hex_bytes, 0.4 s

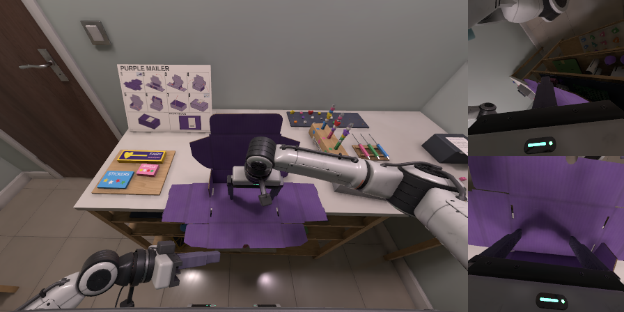R 62 530 291, 0 99 14, -100 0 2, 128. L -54 539 105, 81 56 20, -58 69 43, 0. Base. Head 0 48. Camera 1326, 0 74 67, 100 0 0

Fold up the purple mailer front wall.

8008008008008008000007C387F985799731889FFA800800800800800
